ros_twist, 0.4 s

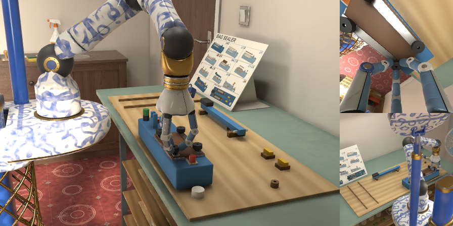R 308 -413 101, 0 0 -100, 23 -97 0, 18, tips 0 -17 146, 15 8 145, -15 8 146. Base. Camera 12 -1195 470, 32 89 -32, 94 -33 2

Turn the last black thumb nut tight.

twist: {linear: {x: 0.002, y: 0.002, z: 0.000}, angular: {x: -0.01, y: 0.00, z: -2.15}}
gripper: {position: 0.003}
thumb: {thumb_x: 0.000, thumb_y: 0.000, thumb_z: 0.000}
index: {index_x: 0.000, index_y: 0.000, index_z: 0.000}
middle: {middle_x: 0.000, middle_y: 0.000, middle_z: 0.000}
cmd_vel: {linear: {x: 0.000, y: 0.000}, angular: {z: 0.000}}
